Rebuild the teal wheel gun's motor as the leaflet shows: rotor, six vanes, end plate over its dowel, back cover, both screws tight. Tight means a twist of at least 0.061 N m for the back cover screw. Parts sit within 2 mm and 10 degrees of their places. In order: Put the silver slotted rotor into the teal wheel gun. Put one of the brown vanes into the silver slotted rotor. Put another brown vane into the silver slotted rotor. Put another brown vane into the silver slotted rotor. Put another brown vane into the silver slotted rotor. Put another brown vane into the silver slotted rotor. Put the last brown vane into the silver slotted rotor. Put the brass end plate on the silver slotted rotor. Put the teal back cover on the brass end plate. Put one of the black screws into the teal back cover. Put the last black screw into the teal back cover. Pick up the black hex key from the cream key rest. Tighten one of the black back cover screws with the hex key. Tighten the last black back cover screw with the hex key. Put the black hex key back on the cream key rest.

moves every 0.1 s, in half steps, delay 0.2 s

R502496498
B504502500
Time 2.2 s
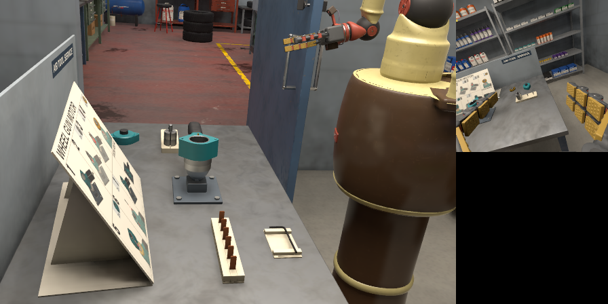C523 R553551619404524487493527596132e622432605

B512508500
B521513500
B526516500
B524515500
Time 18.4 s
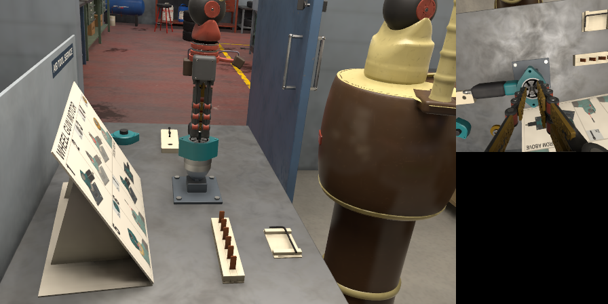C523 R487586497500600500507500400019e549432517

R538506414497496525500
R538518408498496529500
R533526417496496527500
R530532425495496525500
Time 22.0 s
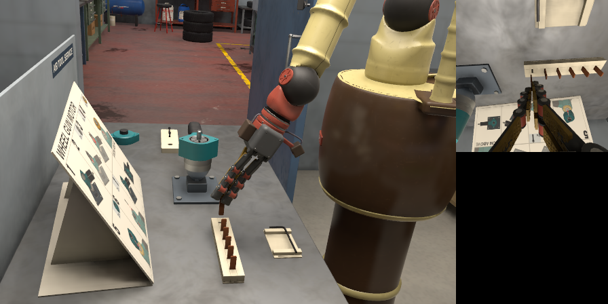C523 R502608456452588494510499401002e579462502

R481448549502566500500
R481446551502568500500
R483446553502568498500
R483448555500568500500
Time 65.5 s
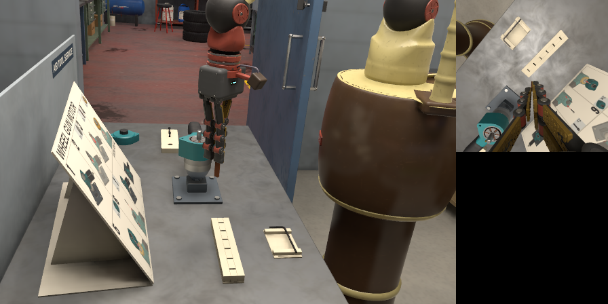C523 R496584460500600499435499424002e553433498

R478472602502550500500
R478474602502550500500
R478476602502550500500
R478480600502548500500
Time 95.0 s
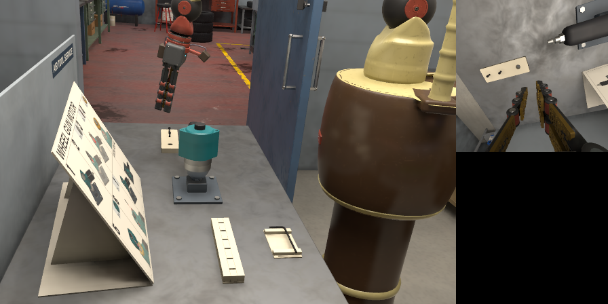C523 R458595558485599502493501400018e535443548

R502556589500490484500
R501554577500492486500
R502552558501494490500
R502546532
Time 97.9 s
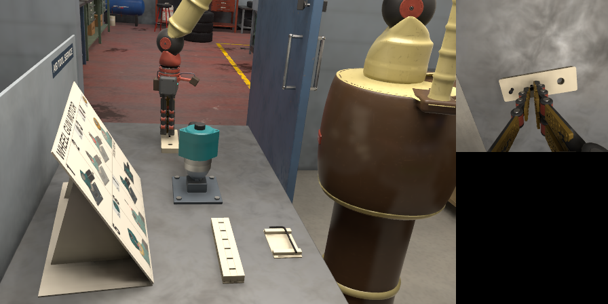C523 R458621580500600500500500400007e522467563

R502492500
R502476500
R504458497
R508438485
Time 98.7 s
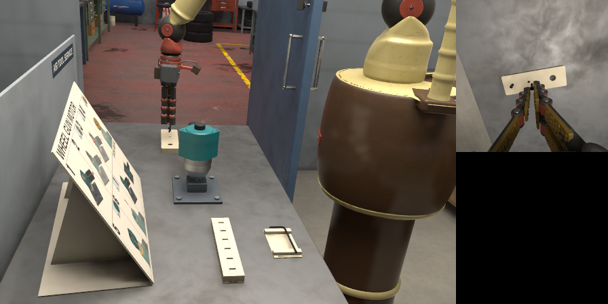C523 R459610577499600500500500400006e526458560

R520444412
R520442414
R520442414
R520446414
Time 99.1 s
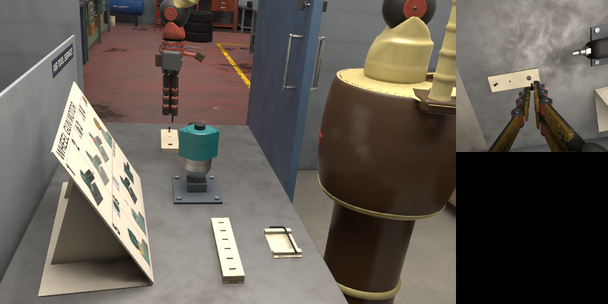C523 R462597559500600501500501400006e532446549

R520450412
R520454410
R521456408
R521460406
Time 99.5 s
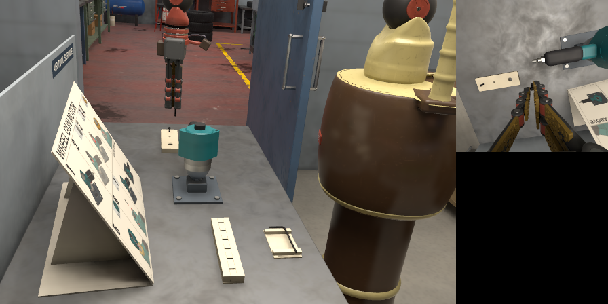C523 R466584537500600501500501400006e540436536

R521464406
R521466406
R521468404
R521472408
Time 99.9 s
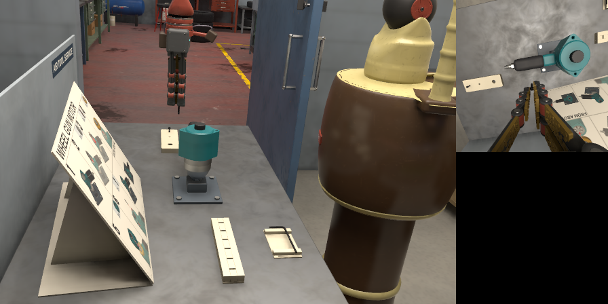C523 R470576517500600501500501400006e546431526

R519482419
R513504448
R505522479
R502518498496500501500
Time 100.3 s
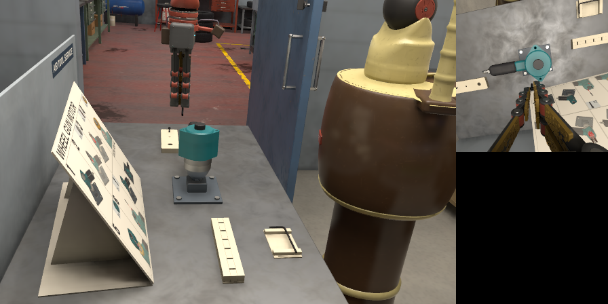C523 R474572499500600502500502400006e549429519

hold
hold
hold
hold
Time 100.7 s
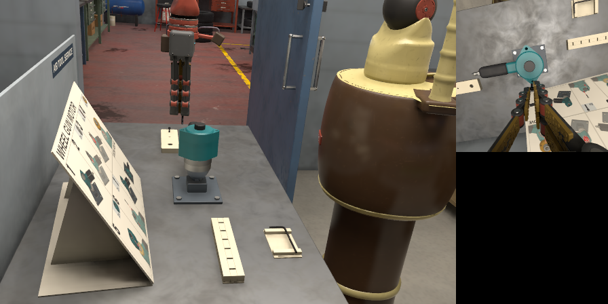C523 R474576496500600500500500400006e547431518

R502502500
R504506499
R504508499
R504508501
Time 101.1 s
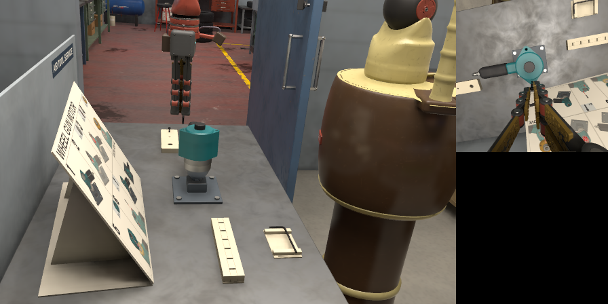C523 R475576496500600500500500400006e547431518

R504508501
R504508501
R502506502
R502506502
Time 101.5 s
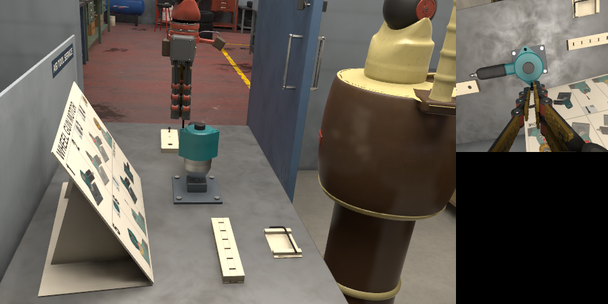C523 R475579496500600500500500400006e546432517

R502508502
R503508504
R503508504
R502506502
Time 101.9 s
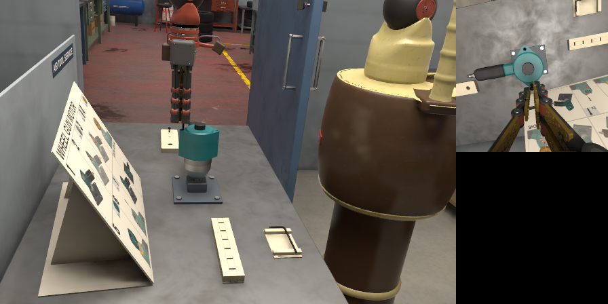C523 R475581496500600500500500400006e545434517

R502508502
R502506502
R502504502
R502498502
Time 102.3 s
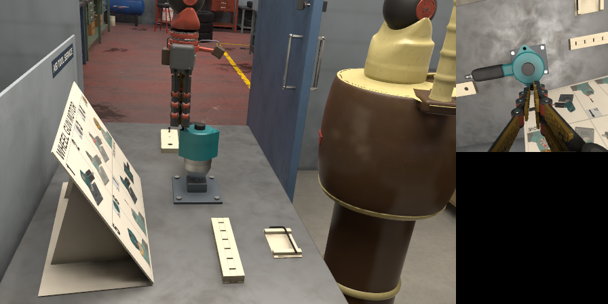C523 R475583496500600500500500400006e544435517

hold
hold
hold
hold
R503496504
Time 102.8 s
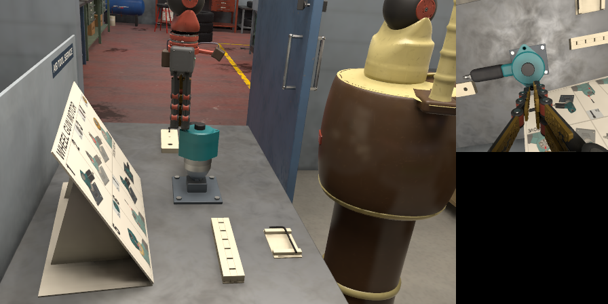C523 R475584496500600500500500400006e544436517

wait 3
R502496502500500500514
R502498502500500500509
hold
hold
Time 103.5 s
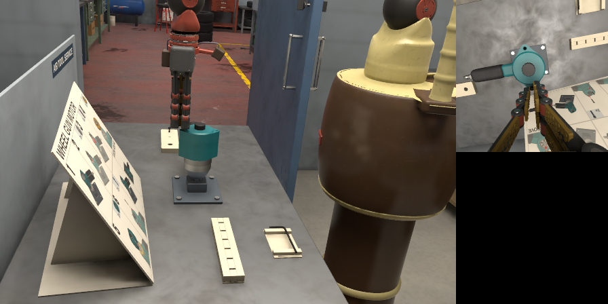C523 R475584496500600500500500400006e543436517

hold
hold
R503486506
R501470510
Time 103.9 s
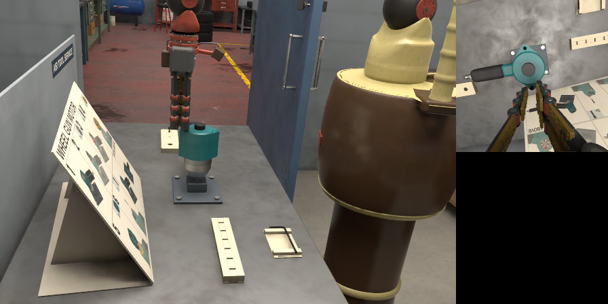C523 R475584496500600500500500400016e543436517

R497468533500510500500
R490488570500524500500
R485506597500532500505
R483514605500536500500
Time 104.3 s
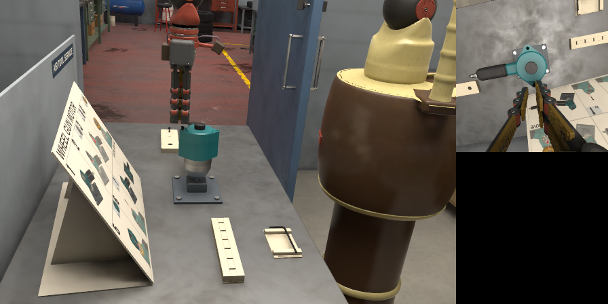C523 R474580499500600500497500400016e545433519

R481514606500536500500
R483516605502536500500
R485518605502536502505
R486520603502536502497
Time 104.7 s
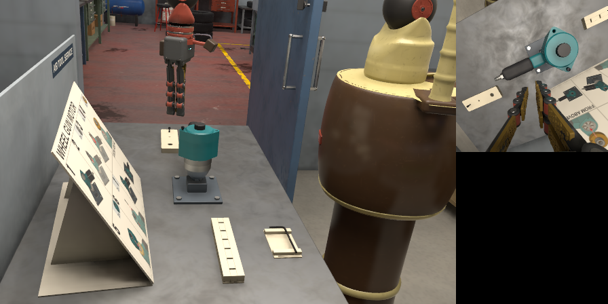C523 R470583520501600499472500404016e542435529

R484522603500536502500
R484526603500536500500
R484532603502536500507
R484534601502536502500
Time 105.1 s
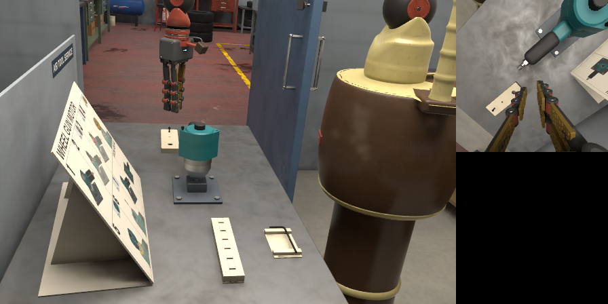C523 R466588543500600499447500415021e537439541

R484538599502536502500
R485538597502536502500
R485540597502536502500
R485542597502538502500
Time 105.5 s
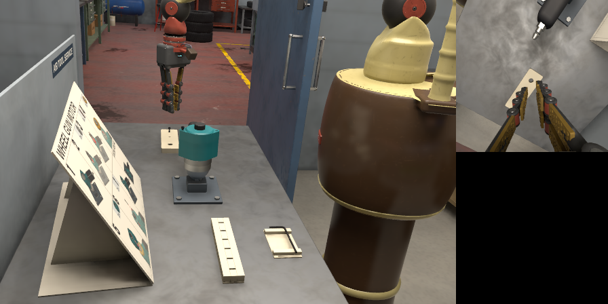C523 R463596565501600499426500433018e532447553

R487544591502534500500
R487546579500530502500
R490544556500522502500
R496540529
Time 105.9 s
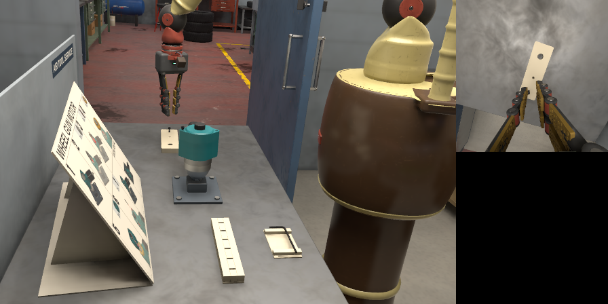C523 R459608587501600500410501457018e526460568

R499528508
R504512497
hold
hold
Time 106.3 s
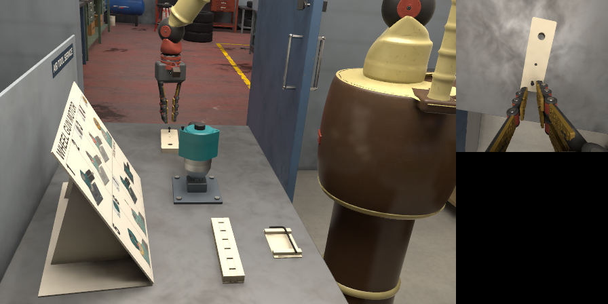C523 R458616594501600499407501464018e524466571

hold
hold
hold
R499498496
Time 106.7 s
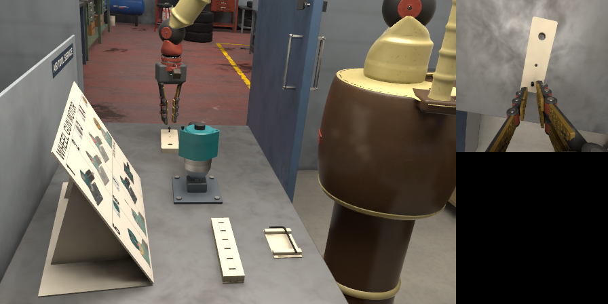C523 R458616593500600500407500464018e524466570

hold
hold
hold
R502508500
R502520500
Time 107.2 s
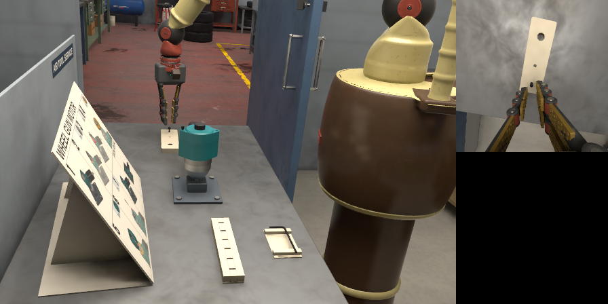C523 R458616593500600500407500464018e524466570

R502524500
R500516500502500502500
R502508500
hold
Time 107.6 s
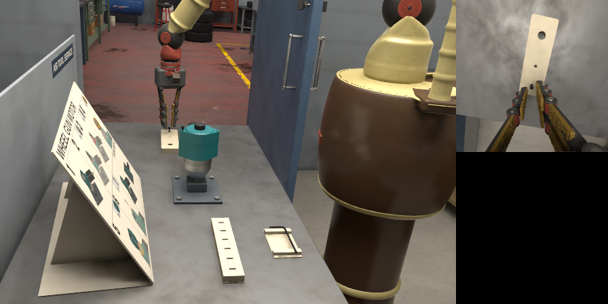C523 R457620593501600500407500464018e523470570

hold
R504496499500500500482
hold
hold
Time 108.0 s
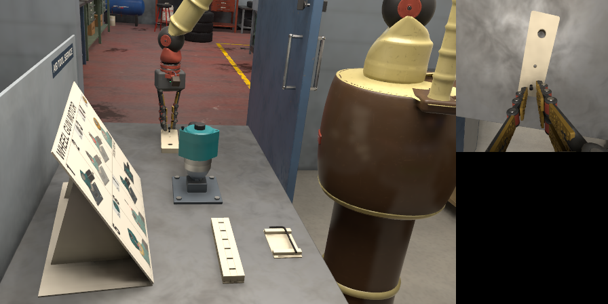C523 R457621593500600501407500464018e523470570

hold
hold
hold
hold
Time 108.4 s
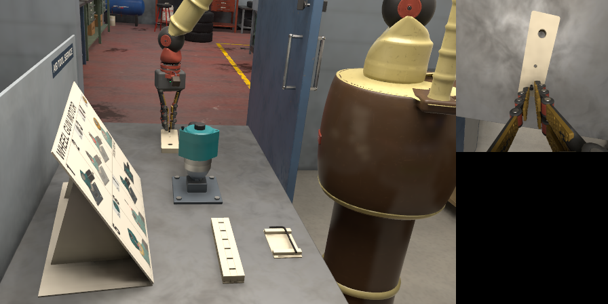C523 R458621593500600501407500464008e523470570

hold
hold
hold
R502492500
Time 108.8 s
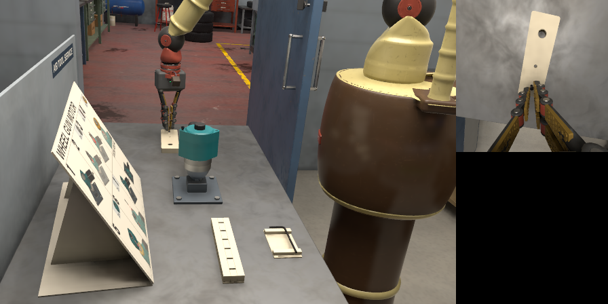C523 R458621593500600501407500464007e523470570

R502476500
R503456495
R510438482
R517426463
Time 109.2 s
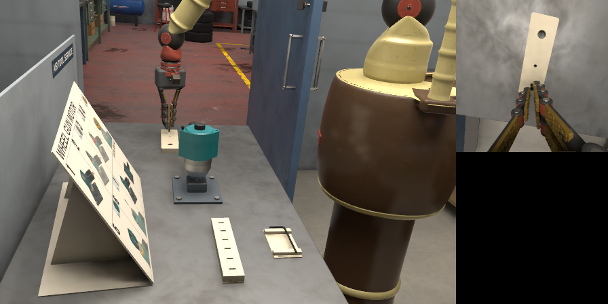C523 R458619593500600501407500464007e523469570

R528428440
R534436423
R537442416
R536442414
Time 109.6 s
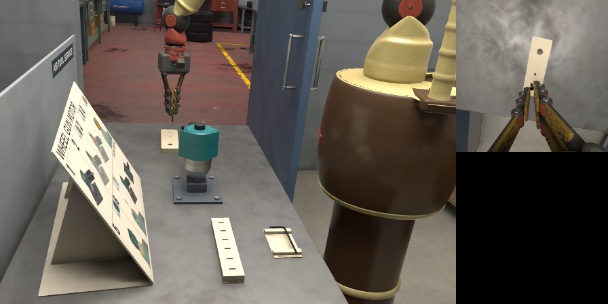C523 R462604584499600501407500464007e529456565

R538442414
R539444416
R539446416
R538448414
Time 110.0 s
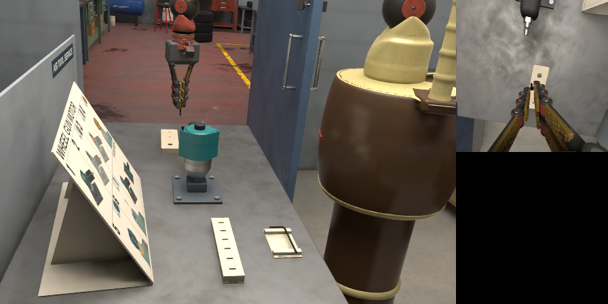C523 R469592565499600502407500464007e536442553

R540454410
R540458410
R541462407
R541466407
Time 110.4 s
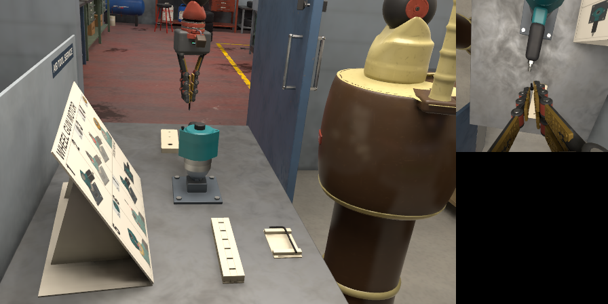C523 R478581543499600502407500464007e548430540

R543472405
R543476405496500499500
R543478405
R541480405
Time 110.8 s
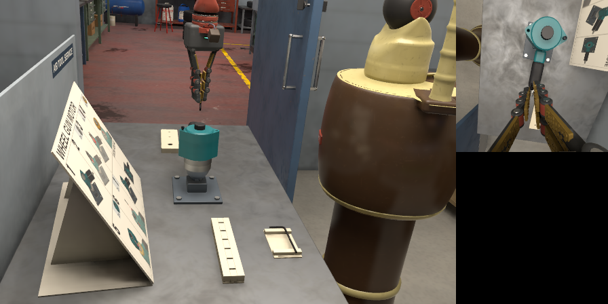C523 R486575525500600502407500464007e554426533

R540484410
R537492418
R525510448
R513524476
